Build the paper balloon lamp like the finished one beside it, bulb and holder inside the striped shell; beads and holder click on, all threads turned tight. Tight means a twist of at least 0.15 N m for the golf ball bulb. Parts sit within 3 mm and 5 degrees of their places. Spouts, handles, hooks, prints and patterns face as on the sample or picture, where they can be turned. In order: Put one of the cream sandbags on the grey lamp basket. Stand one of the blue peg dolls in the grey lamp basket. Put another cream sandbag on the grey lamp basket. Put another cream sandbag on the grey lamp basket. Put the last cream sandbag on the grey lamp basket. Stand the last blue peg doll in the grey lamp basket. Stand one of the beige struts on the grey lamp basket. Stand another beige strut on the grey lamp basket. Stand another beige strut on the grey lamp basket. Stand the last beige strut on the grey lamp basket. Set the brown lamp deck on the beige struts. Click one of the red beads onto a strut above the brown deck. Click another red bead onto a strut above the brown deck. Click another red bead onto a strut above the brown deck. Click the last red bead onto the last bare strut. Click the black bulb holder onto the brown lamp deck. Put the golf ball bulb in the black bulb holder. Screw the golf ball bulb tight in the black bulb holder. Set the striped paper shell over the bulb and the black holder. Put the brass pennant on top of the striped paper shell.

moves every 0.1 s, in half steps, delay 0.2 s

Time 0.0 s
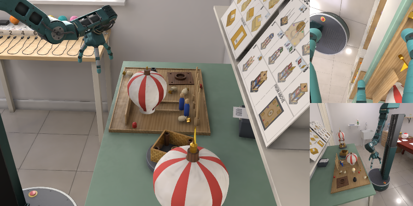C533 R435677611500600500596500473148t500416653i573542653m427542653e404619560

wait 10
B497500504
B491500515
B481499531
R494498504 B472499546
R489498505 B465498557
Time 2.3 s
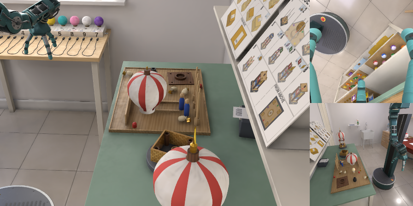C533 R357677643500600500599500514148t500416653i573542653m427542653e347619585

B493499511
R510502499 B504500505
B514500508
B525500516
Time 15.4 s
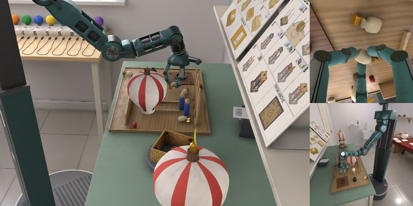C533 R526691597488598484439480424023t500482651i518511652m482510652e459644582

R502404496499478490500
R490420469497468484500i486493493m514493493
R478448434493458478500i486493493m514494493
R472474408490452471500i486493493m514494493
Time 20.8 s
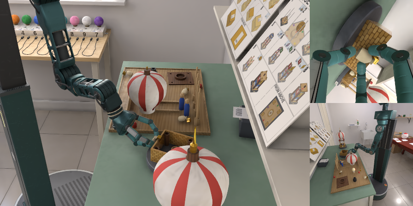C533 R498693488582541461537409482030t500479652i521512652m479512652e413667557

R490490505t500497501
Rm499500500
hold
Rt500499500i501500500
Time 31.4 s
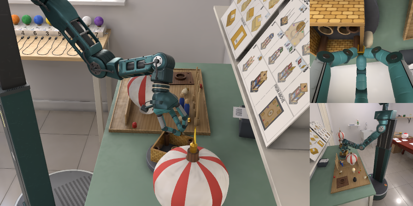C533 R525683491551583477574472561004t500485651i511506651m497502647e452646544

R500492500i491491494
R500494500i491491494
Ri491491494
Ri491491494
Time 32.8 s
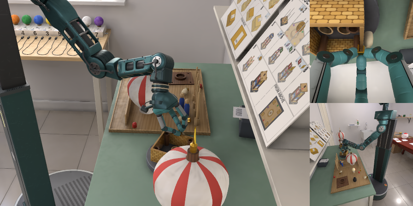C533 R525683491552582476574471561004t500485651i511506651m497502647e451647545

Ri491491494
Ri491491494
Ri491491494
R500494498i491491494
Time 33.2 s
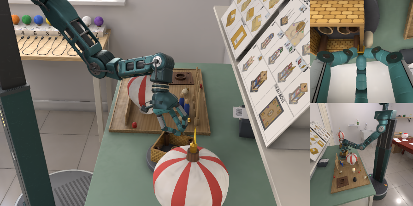C533 R525683491552582476574471561004t500485651i511506651m497502647e451647545

R500490500i491491494
R500492500i491491494
Ri491491494
Ri491491494
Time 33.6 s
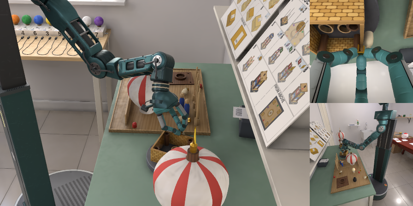C533 R525682491551582476574471561004t500485651i511506651m497502647e451646545

Ri491491494
Ri491491494
R500504500496502500500i491491494
R502508500494502498500i491491494m500499500
R502512500496502498500i491491494
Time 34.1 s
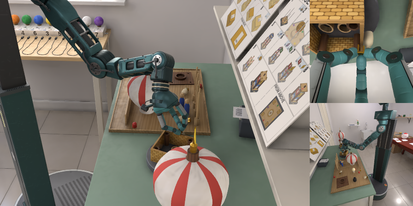C533 R525682491552582476574471561004t500485651i511506651m497502647e451646545

R500512500i491490494
R498514500i492491494
R500500500i492491494
Ri492491495m500499500
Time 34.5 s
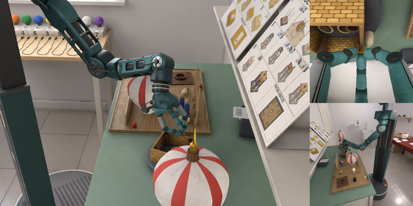C533 R525683490553581473574472561004t500485651i511506650m497502647e451647546

Ri492491494m500499499
Ri492490494
Ri492491495m500499500
Ri492490494m500499500
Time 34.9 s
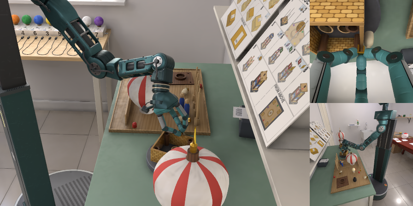C533 R525683490552581473574472561004t500485652i511506650m497502646e451647546

R500498500i492490494m500499500
R500492500i492490495m500499500
R500490500i492490495m500499500
Rt500510495i491490494m501499499
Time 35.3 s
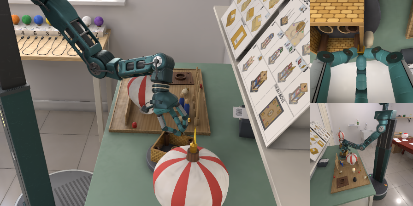C533 R525683490552581473574472561005t500485652i511506650m497502646e451647546

Ri491490493
Ri491490493
Ri491490494m500501500
R498502500498500500500i492490494
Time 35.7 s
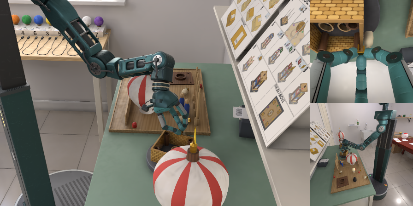C533 R525682491552581473574472561004t500485651i511506651m497502646e451647546

R498506502496500498500i492491494m501499499
R498510504i492491494
R500512502498500498500i492490494m501500500
R500512500i491490494
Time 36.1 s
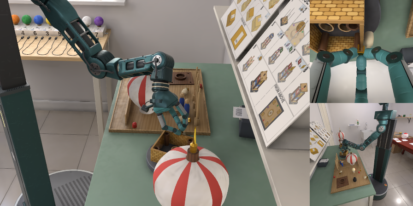C533 R525683491553580472574473561005t500485651i511506650m497502646e450648546

R500512500i491490494
R500512500i491490494
R500512500i491490494
R500508500i491490494
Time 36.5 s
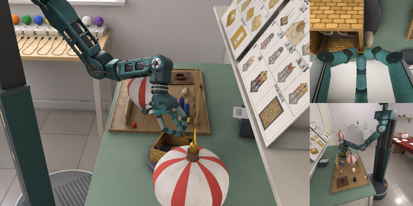C533 R525685491553580472574472561004t500485651i511506651m497502646e449649547

R500500500i492490494
Ri492490494
Ri491490494
Ri492490494
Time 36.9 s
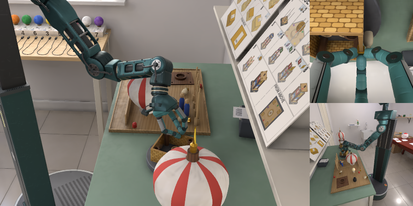C533 R525686491553580472574472561004t500485651i511506651m497502647e449649547

Ri492490494
Ri492490494
Rt501509496i491491494
Rt500504498i496495498
Rt500499500i500500501
Ri501501500m499501500
Rt500499500i502501500m498501500
Rt500498500i502501500m497502501
Rt500497500i503502500m497502501
hold
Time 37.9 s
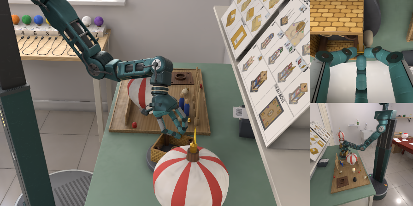C533 R525686491553580472574472561008t500483652i512507651m496502646e449649547

R498500500t500499500i504502501
Rt500501500
Ri503502501
R498498502i503502501
R494490506
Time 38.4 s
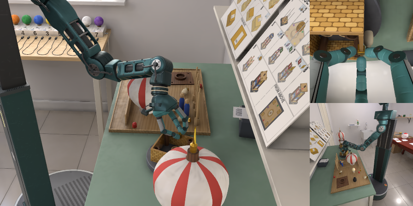C533 R525686491553580472574472561012t500481652i514508650m493504647e449649547

R490486505i503502501
R490484505t500499500i501501501m495503502
R494488504t500498500m492505503
Ri501500501m491505504
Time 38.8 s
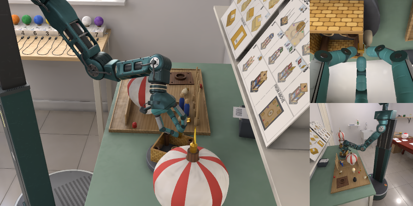C533 R523684492553580472574472561014t500481652i517510651m493504647e448650547

Rm493504503
Rm495503502
hold
R500488504t500499501m498501501
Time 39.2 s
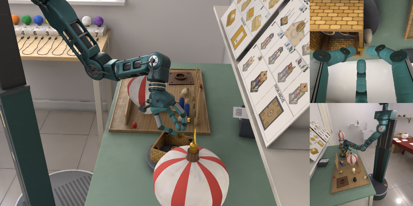C533 R523683492553580472574472561023t500479652i518510652m484509652e448650548

R499472510500498502500t500498501i501501500m498501501
R504456532497488510500t500495500i505503500m495503500
R512450561497476520500t500495500
R518452583496462528500m496502500
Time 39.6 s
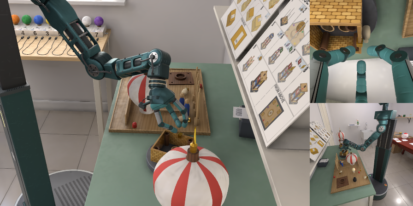C533 R523678495552581473572475564028t500477653i519511652m481511652e450649548

R521460598498452532500
R521466604500444532500
R521468602502440532500
R521470602504438530500
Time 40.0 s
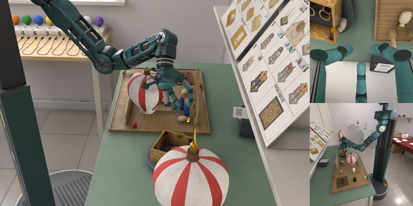C533 R527669516539591487550490586036t500474652i523513652m477513652e457645555

R521472604506438526500
R520494594506444522500
R517528573509454517500
R515556545507468511500
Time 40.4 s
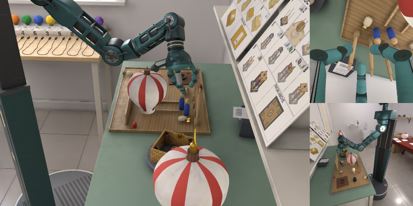C533 R531664538522598504509494599036t500473652i523513652m477513652e463640562

R511570521
R509564509502496500500
R508548505
R504528502
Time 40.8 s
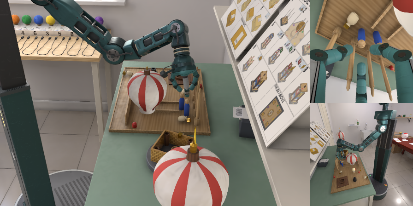C533 R533678545515598510495490599036t500473652i523513652m477513652e462642564

hold
hold
hold
R500502500t500501500
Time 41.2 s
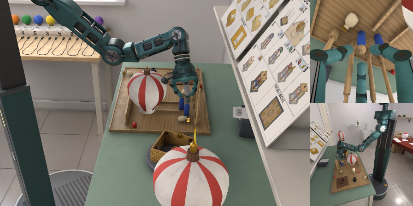C533 R534681545516598511495490599036t500473652i523513652m477513652e461643564

R502516502t500503499i497498499m503498499
R506528504t500509497i489494496m511494496
R506532504t500503499i497498499m503498499
R504526502t500508497i490494496m510494496
R502516502t500496502i505503502m495503502
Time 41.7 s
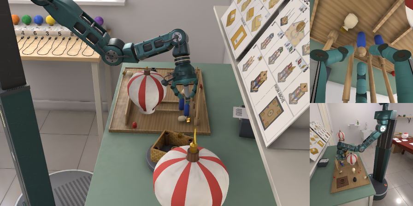C533 R535685546516598511495490599024t500479651i518510650m483510651e461643565

hold
Rt500494502i508504503m492504503
Rt500501501i500500502m500500502
Rt500505501i497498501m503498501
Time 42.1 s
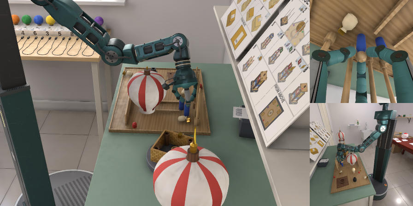C533 R535688546516598511495490599029t500477652i520511651m481511652e461643565

Rt500505500
Rt500506500i495497500m505497500
Rt500506500i495497500m505497500
Ri495497500m505497500
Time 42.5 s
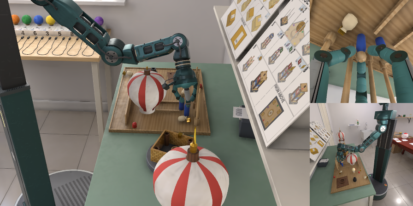C533 R535688546516598510495490599024t500481653i518510653m482510653e461643565

Rt500506499i495497499m506497499
Rt500505497i493496496m507496496
Rt500513493i484491490m517490490
Rt500520488i475485482m525485482
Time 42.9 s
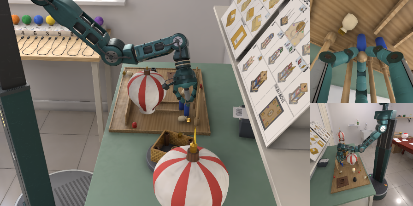C533 R535688546516598510495490599016t500485653i515509654m485508654e461643565

Rt500521488i474485481m526485481
hold
Ri475485482
hold
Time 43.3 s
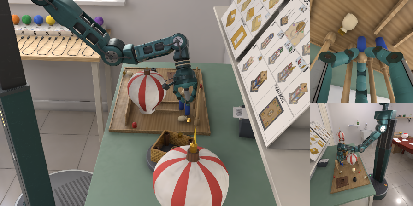C533 R535688546516598511495490599012t500487652i513508652m487507652e461643565

Rm525486483
R500496500
R498482498
R496462496
R490436493
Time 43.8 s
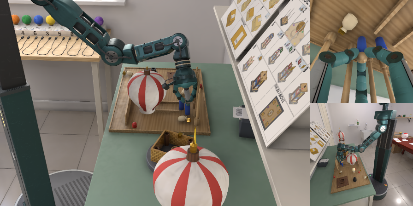C533 R535687546516598510495490599012t500487652i513508652m487507652e461643565

R487414491
R485400491498502496500
R483398489498504494500
R484406477497506490500
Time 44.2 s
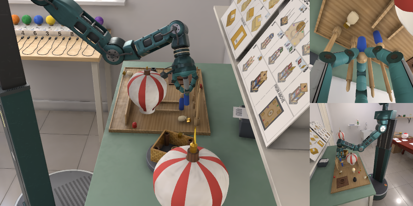C533 R533669544518598510495491599012t500487652i513508652m487507652e463641564

R485418459495510486500
R485454431497512492500
R482484407498514500500
R483500395499514508500
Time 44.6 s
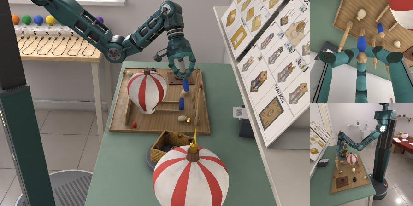C533 R530653538526596506500494600012t500487652i513508652m487507652e464639561

R483508393501514512500
R483518395503516514500
R483528399503516514500
R483536401501514512500
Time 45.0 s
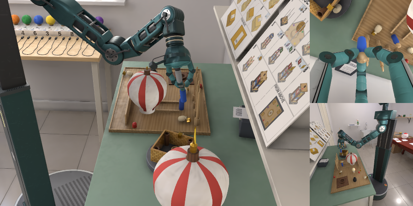C533 R525655512519598504513493599012t500487652i513508652m487507652e465633547

R482542405499514508500
R484550411500512506500
R485556421500510504500
R490560443498506500500
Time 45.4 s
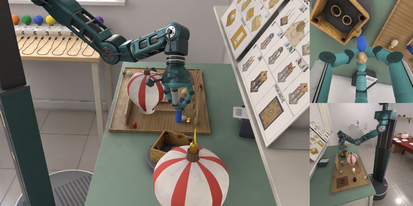C533 R522662493512599504523493597012t500487652i513508652m487507652e465629538

R494562468498504500500
R497552488498502500500
R500536500
R500518502
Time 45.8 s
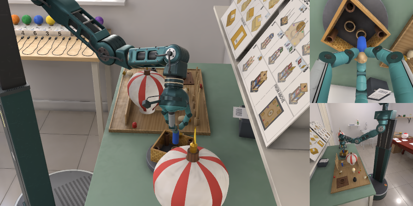C533 R520675482510599504527493596012t500487652i513508652m487507652e463626532

hold
hold
hold
R500502502
R502506502500500498500
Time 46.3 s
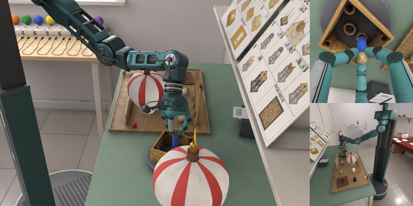C533 R520679482511599503527494596012t500487652i513508652m487507652e462627532

R502510502
R500510500t500520488i476485483
R500510500
R500510500
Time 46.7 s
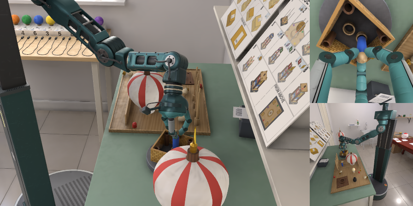C533 R520681482512599503527494596012t500487652i513508652m487507652e462628533

R500512500i476485483
R500510500i476485483
R500510500i476484483
R500510500
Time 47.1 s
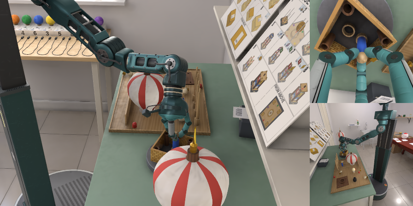C533 R520683482512599503527494596012t500487652i513508652m487507652e462628533

R498508500
hold
Ri476484483
R500500502i476484483
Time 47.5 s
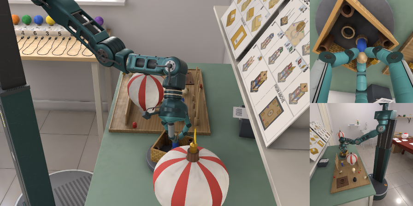C533 R520685482512599503527494596012t500487652i513508652m487507652e462628533

Ri476484483
Rt500510495i487492493m513492493
Rt500499500i499500500m501500500
Ri501500500m499500500
R500502500t500499500i501501500m499501500
Rt500499499i501501499m499501499
Rt500498499i502501499m498501499
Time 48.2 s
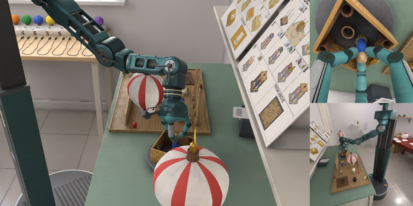C533 R520684482512599503527494596016t500485652i515509653m486508653e462628533

Rt500493500i505503500m495503500
Rt500494501
Ri503502501
hold
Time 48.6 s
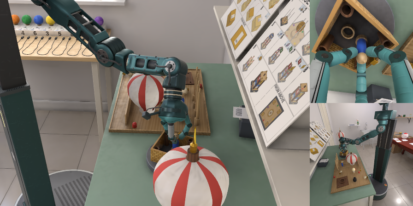C533 R520685482512599503527494596020t500482651i517510652m484509652e462628533

Rt500499500
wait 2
R498480500
R498458502
R511440513
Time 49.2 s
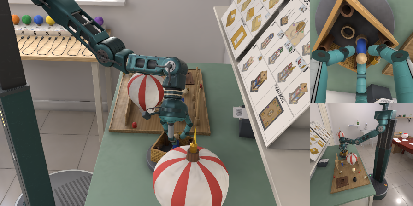C533 R520684482512599503527494596029t500477652i520511653m480511652e462628533

R530428530500502498500t500497500i503501500m497502500
R553430548498502496500t500493500i506503500m494503500
R568442559498504494500
R576450565500504494500t500496500
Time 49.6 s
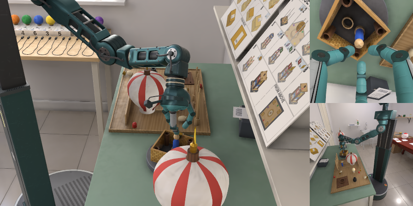C533 R524671486513599503528494596031t500476652i521512653m479512652e466624535

R574452569500504494500
R567456575499504492500
R558460584499504488500
R540470595499504482500
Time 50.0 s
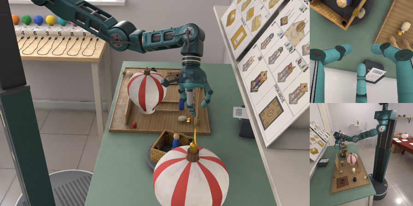C533 R540660501518598502530493595042t500471652i525515653m475515653e475612543

R519480606498506476500
R499492610498506472500
R482496611500504470500
R474500611502504468500
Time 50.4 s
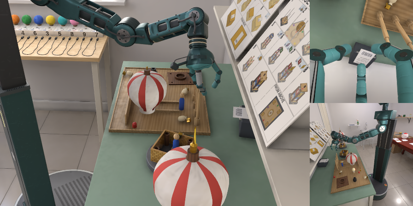C533 R548654522533595499533490594042t500471652i525515653m475515653e474624556

R473502608504504464500
R473504606508504464500
R473504608510502467500
R475502609512500471500
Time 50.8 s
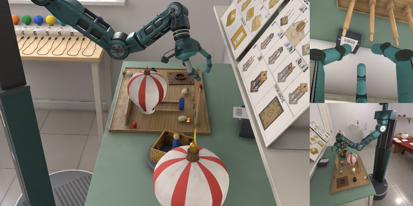C533 R543653546556583499532480593042t500471652i525515653m475515653e462642569

R475504609514500475500
R475512607517498483500
R477526601517496489500
R482554581514498497500
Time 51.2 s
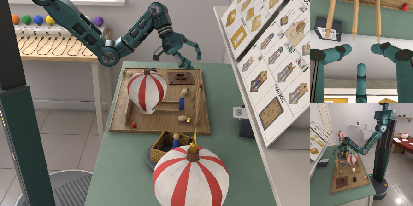C533 R538654570572569505527465590042t500471652i525515653m475515653e451652578

R488582559512500505500
R496598534506500524500
R503604512501500544500
R508594503496500556500
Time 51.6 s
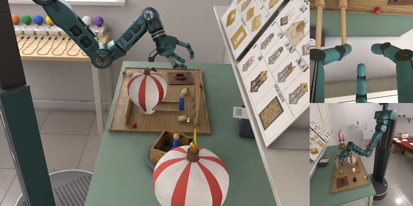C533 R534668587571569512527457586042t500471652i526515653m475515653e445656582

R506580498494498558500
R504558498495498550500
R502540500495500540500
R500530500498500524500
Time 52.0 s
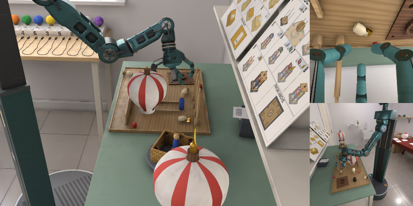C533 R535688587539592510541473587042t500471652i526515653m475515653e459645584

R498526500499500512500
R498518500
hold
hold
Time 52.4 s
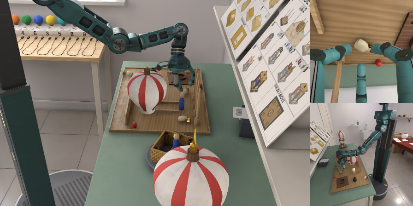C533 R535694587524597509544481588042t500471652i526515653m475515653e464639585

hold
R502510500t500501500i498499499m502499499
R504518500t500504499i493496498m507496498
R508524503502498500500t500501500i498499500m502499500
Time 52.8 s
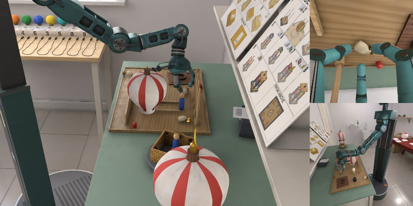C533 R535695587524597509544481588042t500471652i525515653m475515652e464639585

R508526503t500505499i494496498m506496498
R506524500t500499501i503502501m497502501
R504518500
R502508500502500500500
